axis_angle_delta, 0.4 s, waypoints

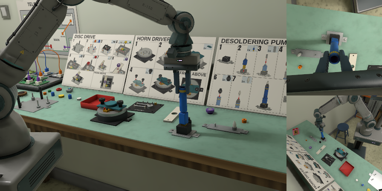R 311 -521 163, 0 1 -100, 18 98 1, 24. Base. Camera -769 -611 518, 93 19 -32, 18 -98 -8

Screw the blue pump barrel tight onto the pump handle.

position: -0.1 -0.1 -0.1; rotation: -0.01 0.00 -1.00 54.7; gripper: 1.6
base: 0.0 0.0 0.0
